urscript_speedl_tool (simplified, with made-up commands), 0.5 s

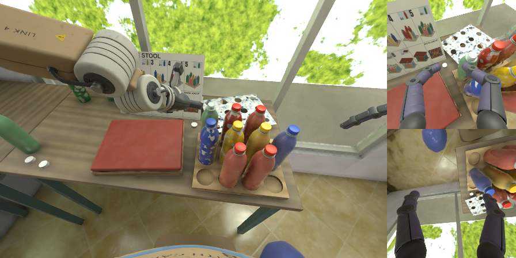R 414 267 218, 5 99 14, -94 0 33, 126, tips 0 -74 146, 0 74 147. L -13 335 405, 38 63 68, 88 -2 -47, 42, tips 0 29 146, 0 -29 147. Base. Head 2 49. Camera 1394, 0 76 65, 100 0 0

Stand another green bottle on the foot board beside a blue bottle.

right: speedl(in_tool([0.000, 0.000, 0.000, 0.00, 0.00, 0.00]), a=5)
right: rq_move(0)
right: set_thumb([0.000, 0.000, 0.000])
right: set_index([0.000, 0.000, 0.000])
left: speedl(in_tool([-0.068, -0.210, -0.092, 0.34, -0.14, -0.34]), a=5)
left: rq_move(170)
left: set_thumb([0.000, 0.000, 0.000])
left: set_index([0.000, 0.000, 0.000])
set_base([0.000, 0.000, 0.000])
set_head([0.00, 0.00])
